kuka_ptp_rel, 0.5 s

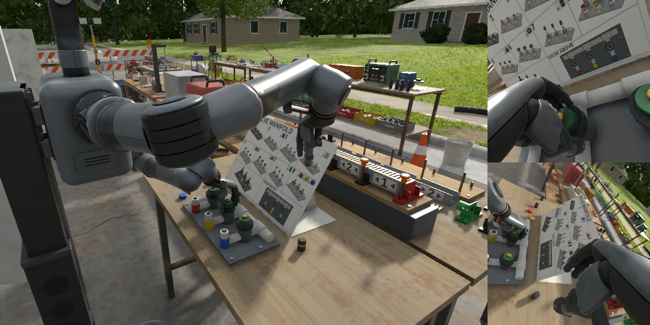R joints 26 97 -16 106 123 -67 -39, 520 -361 369, 0 0 -100, 54 84 0, 46, tips 17 16 124, 26 78 125, 6 78 125, -13 40 67. L joints 24 11 -68 98 -11 -99 93, 450 -51 81, 0 0 -100, -93 -37 0, 55, tips 17 -12 124, 27 -83 125, 6 -84 125, -13 -40 67. Torso joints 769. Base. Camera -14 -903 665, 49 78 -39, 85 -53 0

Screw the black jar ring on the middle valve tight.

R: PTP_REL {A1 0.18, A2 -0.21, A3 -0.12, A4 -0.07, A5 -0.20, A6 -0.11, A7 0.09}
R: GRIP(45.6)
L: PTP_REL {A1 4.44, A2 17.41, A3 -3.14, A4 11.96, A5 13.12, A6 25.46, A7 -26.79}
L: GRIP(35.9)
L: SET_thumb({thumb_x 1.3, thumb_y -25.7, thumb_z -5.9})
L: SET_index({index_x -1.2, index_y 11.9, index_z -2.2})
L: SET_middle({middle_x 0.0, middle_y 12.4, middle_z -2.5})
L: SET_ring({ring_x 0.0, ring_y 0.0, ring_z -5.8})
